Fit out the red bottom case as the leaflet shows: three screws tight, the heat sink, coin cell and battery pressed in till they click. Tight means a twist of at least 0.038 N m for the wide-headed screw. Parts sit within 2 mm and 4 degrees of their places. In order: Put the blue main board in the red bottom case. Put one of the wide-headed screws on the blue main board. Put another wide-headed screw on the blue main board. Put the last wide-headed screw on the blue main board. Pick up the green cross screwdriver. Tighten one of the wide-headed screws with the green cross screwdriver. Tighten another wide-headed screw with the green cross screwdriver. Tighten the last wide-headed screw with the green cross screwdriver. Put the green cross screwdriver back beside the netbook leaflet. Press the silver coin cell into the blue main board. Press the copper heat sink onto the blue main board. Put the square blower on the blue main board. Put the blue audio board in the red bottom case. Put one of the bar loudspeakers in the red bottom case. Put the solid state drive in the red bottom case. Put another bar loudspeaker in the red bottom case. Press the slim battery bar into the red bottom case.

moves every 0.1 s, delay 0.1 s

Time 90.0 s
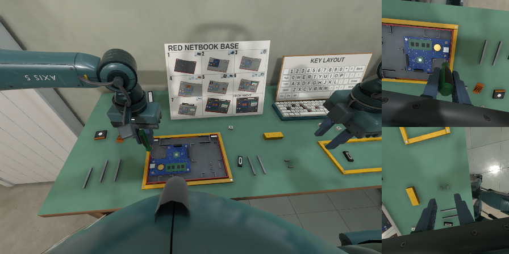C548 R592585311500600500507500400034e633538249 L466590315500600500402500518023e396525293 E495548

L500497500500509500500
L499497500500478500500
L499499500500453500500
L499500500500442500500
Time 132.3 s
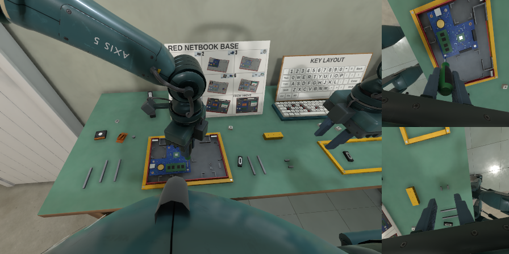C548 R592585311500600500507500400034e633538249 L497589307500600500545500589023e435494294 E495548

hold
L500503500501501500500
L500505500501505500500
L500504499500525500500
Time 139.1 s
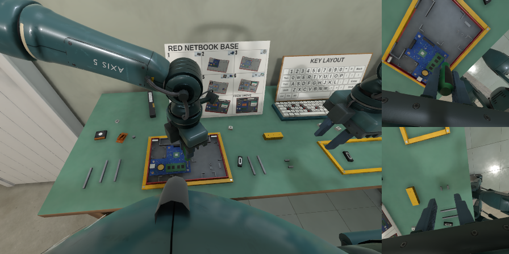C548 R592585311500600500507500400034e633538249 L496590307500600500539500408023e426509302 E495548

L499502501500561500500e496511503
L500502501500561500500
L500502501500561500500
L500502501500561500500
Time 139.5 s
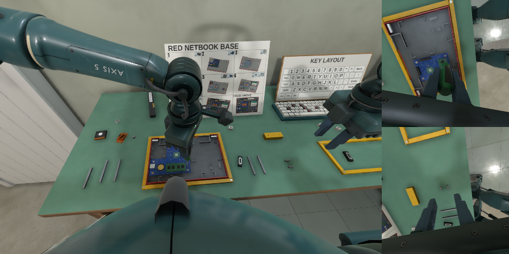C548 R592585311500600500507500400034e633538249 L496590307500600500453500412023e424514303 E495548

L500502501500561500500e498509502
L501502501500560500500
L501502501500560500500
L501501501500561499500
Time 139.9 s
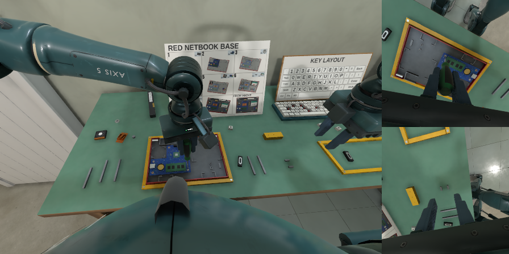C548 R592585311500600500507500400034e633538249 L496590308500600500402500481023e424519304 E495548

L501501500501561499500
L501501500501557500500e499504501
L501499500500536500500
L500497500500509500500
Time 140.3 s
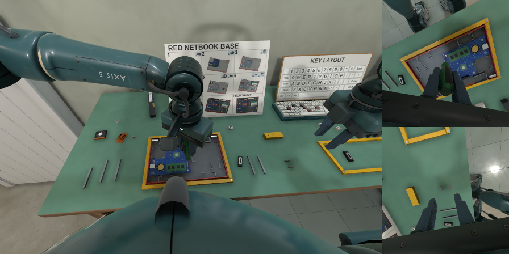C548 R592585311500600500507500400034e633538249 L496590308500600500420500561023e423522305 E495548

L500497500500478500500
L499498500500453500500
L499499500500442500500
L499500500500440500500e501490498
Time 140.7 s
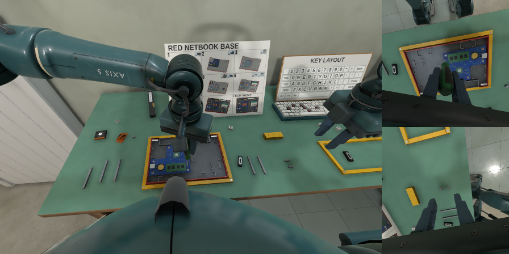C548 R592585311500600500507500400034e633538249 L496589308500600500403500523023e423521305 E495548

L499500500499440500500
L499500499499440500500
L499500499500440500500e502489497
L499500499500440500500
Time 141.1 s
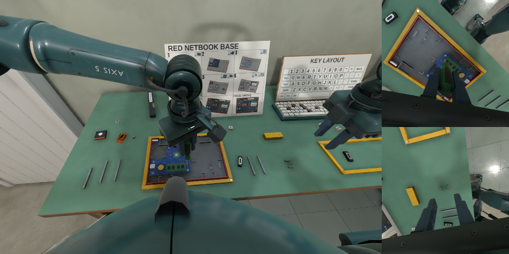C548 R592585311500600500507500400034e633538249 L496589307500600500422500438023e423518304 E495548

L500499499500440500500
L500500499500440500500e504487496
L500500499500440500500
L500500499500440500500
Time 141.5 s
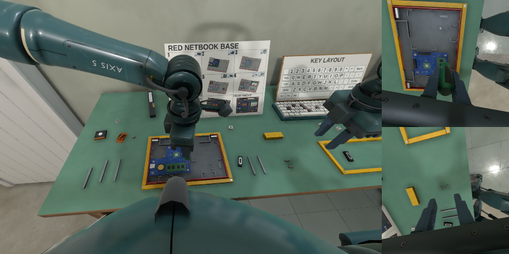C548 R592585311500600500507500400034e633538249 L496589307500600500500500400023e425512302 E495548

L501500499499440500500e506486496
L501500499500440500500
L501499499500440500500
L501500499500440500500
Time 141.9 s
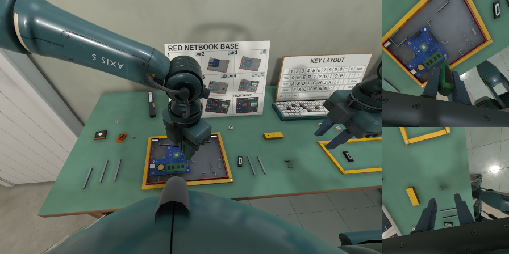C548 R592585311500600500507500400034e633538249 L496589307500600500578500437023e427506300 E495548

L501500500500440500500e509484493
L501500500500440500500
L501499500500440500500
L501500501499440500500
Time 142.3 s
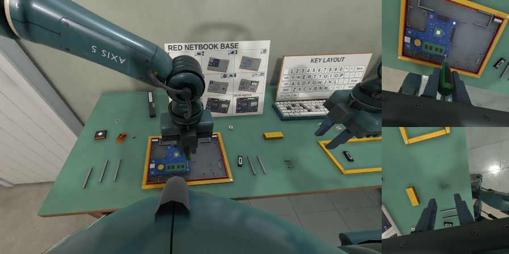C548 R592585311500600500507500400034e633538249 L496589307500600500598500522023e431500298 E495548

L501500501499440500500e514482490
L501500501500444500500
L501499501501465500500
L500500500500488500500
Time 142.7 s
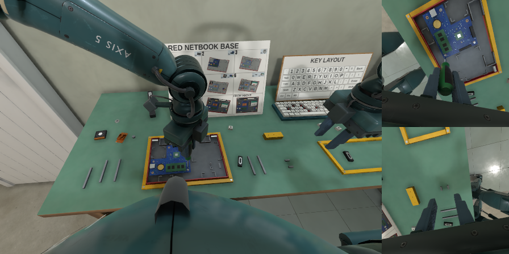C548 R592585311500600500507500400034e633538249 L497589307500600500550500587023e437492293 E495548

hold
L500500500500500500500
hold
hold
L500502500
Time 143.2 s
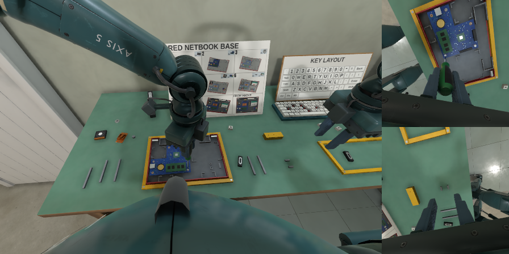C548 R592585311500600500507500400034e633538249 L497589307500600500546500589023e438491293 E495548

L499505500500504500500
L499504499500525500500
L499502499500547500500
L499502499500558500500
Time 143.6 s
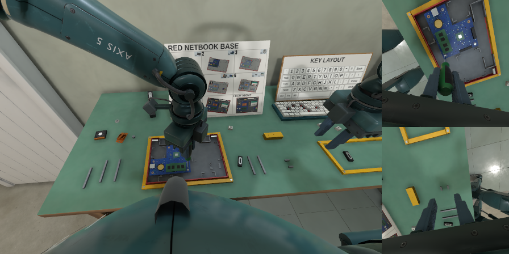C548 R592585311500600500507500400034e633538249 L497590307500600500559500581023e437493294 E495548

L499502500500560500500
L499502500500561500500
L499502500500561500500
L499502500500561500500
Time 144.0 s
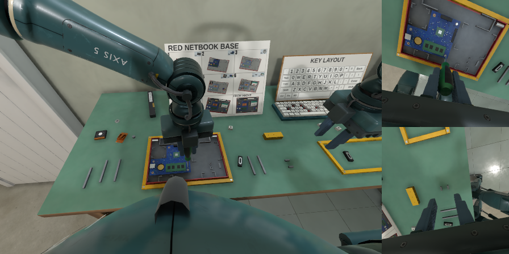C548 R592585311500600500507500400034e633538249 L497590307500600500600500507023e431501298 E495548

L498502500500561500500e491514506
L498502500500560500500
L499502501500560500500
L499502501500561500500
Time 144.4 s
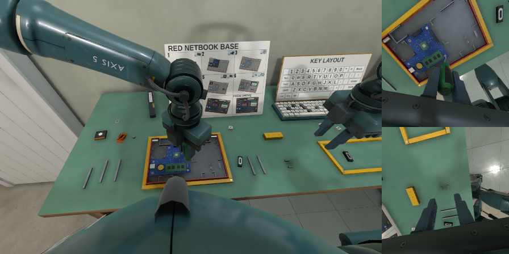C548 R592585311500600500507500400034e633538249 L496590307500600500568500427023e427507301 E495548

L499502501500561500500
L499502501500561500500e496512503
L500502501500561500500
L500502501500561500500
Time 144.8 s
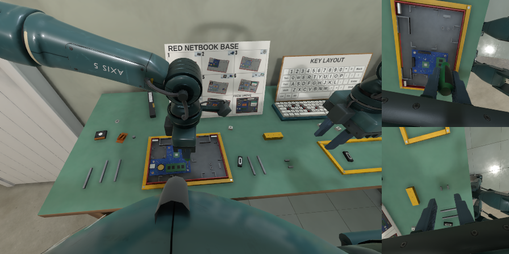C548 R592585311500600500507500400034e633538249 L496590307500600500485500401023e425513303 E495548

L500501501500561500500
L501501501500560500500e499510503
L501501501500560500500
L501501501500561500500
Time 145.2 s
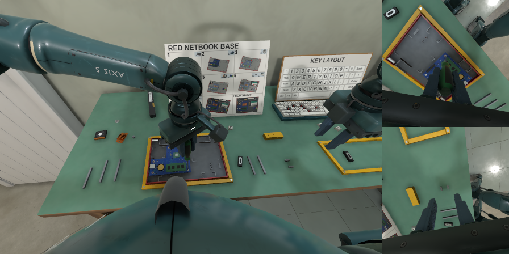C548 R592585311500600500507500400034e633538249 L496590307500600500413500450023e424518304 E495548

L501501500500560500500e498509502
L501501500500560500500
L501501500500556500500
L501499500500535500500
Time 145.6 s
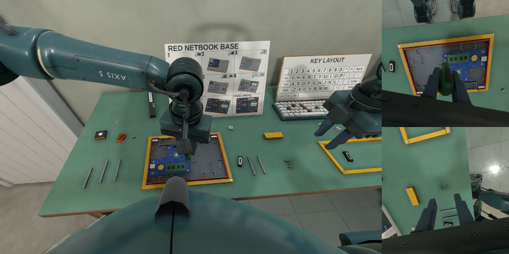C548 R592585311500600500507500400034e633538249 L496590308500600500407500537023e424522305 E495548

L500497500500509499500
L499497500500477499500e500493498
L499498500500453500500
L499499500500442500500
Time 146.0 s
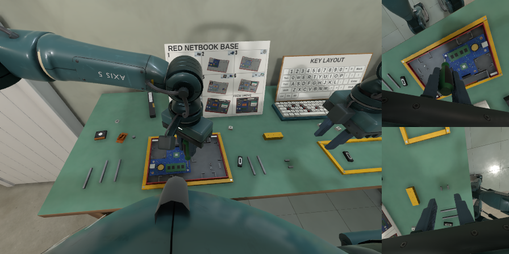C548 R592585311500600500507500400034e633538249 L496590308501600500414501552023e423522305 E495548

L499500500500440500500e501491498
L499500500499440500500
L499500500499440500500e502489497
L499500499500440500500
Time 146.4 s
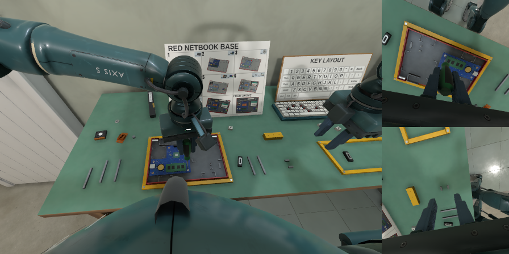C548 R592585311500600500507500400034e633538249 L496589308500600500406500467023e424518304 E495548

L499500499500440500500
L500499499500440500500
L500499499500440500500e504486496
L500500499500440500500
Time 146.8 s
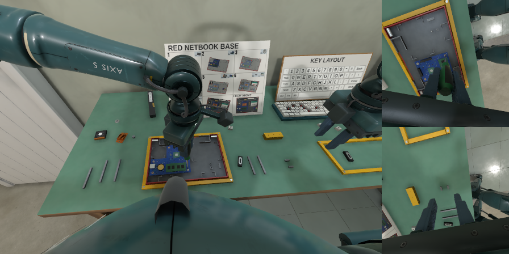C548 R592585311500600500507500400034e633538249 L496589307500600500467500406023e425513303 E495548

L500500499500440500500
L500500499500440500500e506486495
L501500499500440500500
L501500499500440500500
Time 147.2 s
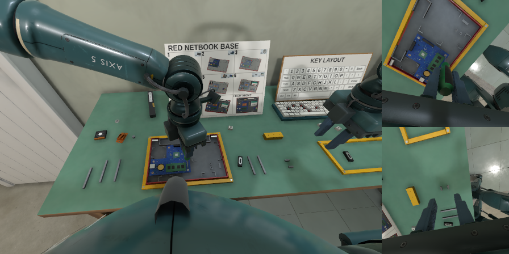C549 R592585311500600500507500400034e633538249 L496589307500600500553500415023e427507301 E495548

L501500500500440500500e508484494
L501500500500440500500
L501500500500440500500
L501500500500440500500
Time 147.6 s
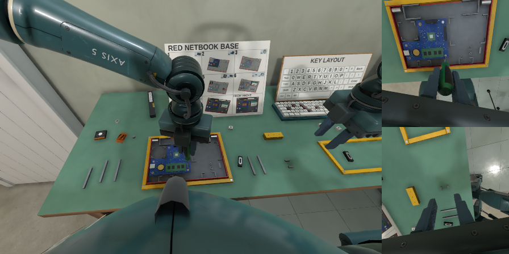C548 R592585311500600500507500400034e633538249 L496589307500600500599500488023e430501298 E495548

L501499500500440500500e513481490
L501499501500440500500
L501500501500444500500
L500500501500465500500
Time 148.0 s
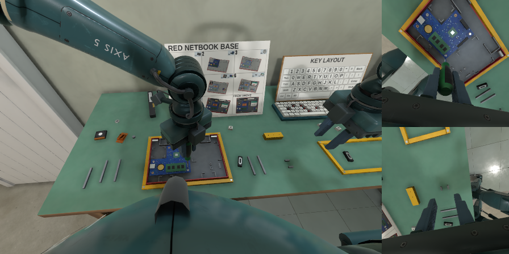C548 R592585311500600500507500400034e633538249 L497589307500600500571500571023e436493294 E495548

L499500500500487500500
L500500500
hold
hold
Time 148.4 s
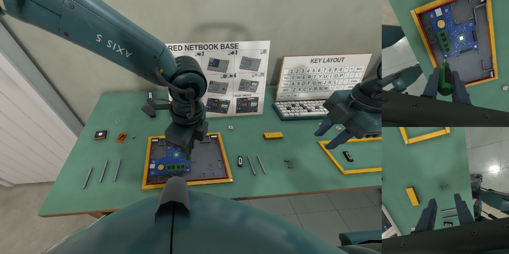C548 R592585311500600500507500400034e633538249 L497589307500600500545500589023e438491292 E495548

L500502500
L500505500500505499500
L500504500500526499500
L499502499500548500500
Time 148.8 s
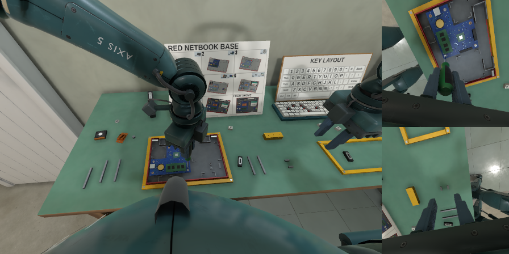C548 R592585311500600500507500400034e633538249 L497590307500600500552500585023e438492293 E495548

L499502499500558500500
L499502499500560500500
L499502500500561500500
L498502500500561500500e489516507
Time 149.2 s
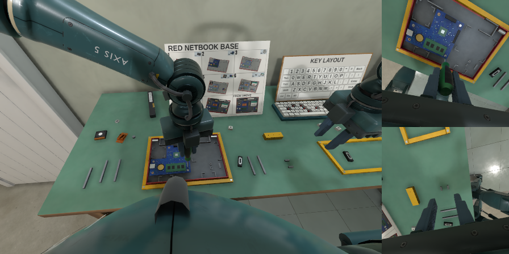C548 R592585311500600500507500400034e633538249 L497590307500600500598500518023e433498297 E495548

L498502500500560500500
L498502500500560500500
L499502501500561500500
L499502501500561500500
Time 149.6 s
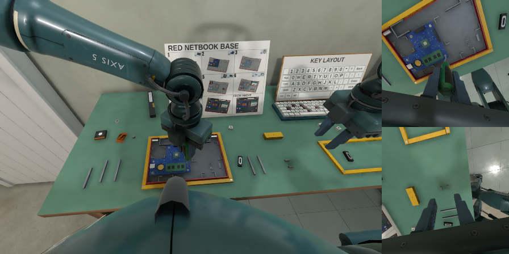C548 R592585311500600500507500400034e633538249 L496590307500600500576500434023e428505300 E495548

L499502501500561500500e494512504
L499502501500561500500
L499502501500561500500
L500502501500561500500
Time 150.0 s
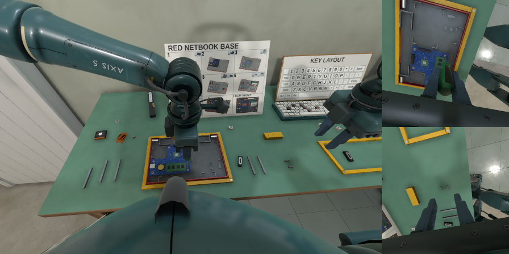C548 R592585311500600500507500400034e633538249 L496590307500600500495500400023e426511302 E495548

L500501501500561500500
L500501501500560500500e497511503
L500501501500560500500
L501501501500560500500
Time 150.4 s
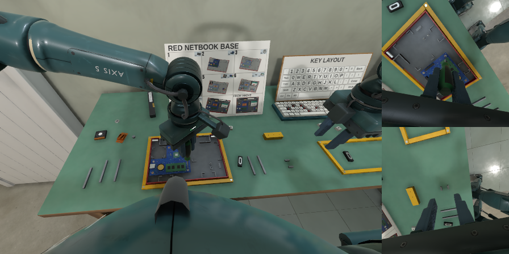C548 R592585311500600500507500400034e633538249 L496590307500600500419500441023e424516303 E495548

L501501501500561500500e499508502
L501501501500561500500
L501501500500560500500
L501501500500556500500
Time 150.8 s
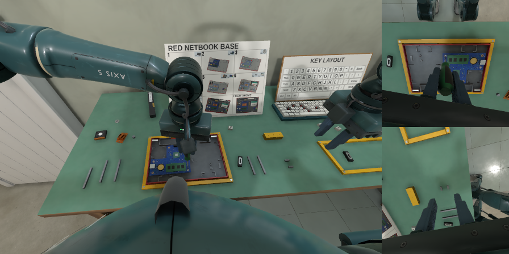C548 R592585311500600500507500400034e633538249 L496590308500600500404500527023e423520304 E495548

L501499500500535499500
L500497500500509499500
L500497500500478500500e499491498
L499498500500453501500
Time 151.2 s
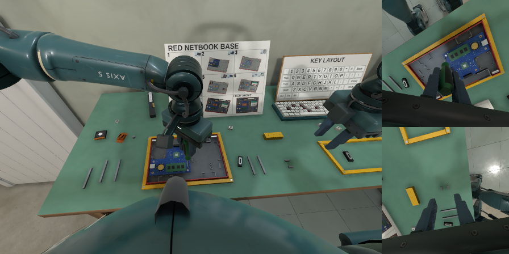C548 R592585311500600500507500400034e633538249 L496590308501600500420501559023e423523305 E495548

L499499500500442500500
L499500500500440500500
L499500500499440500500e501491498
L500499500500440500500
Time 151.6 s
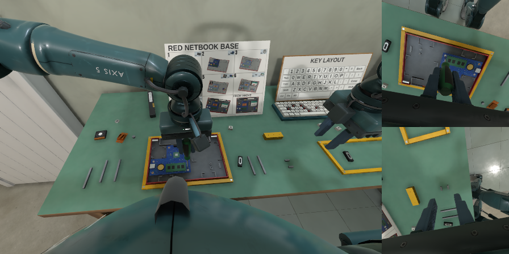C548 R592585311500600500507500400034e633538249 L496589308500600500402500479023e423519304 E495548

L499500499500440500500e502489497
L499500499500440500500
L499500499500440500500e503487496
L500500499500440500500
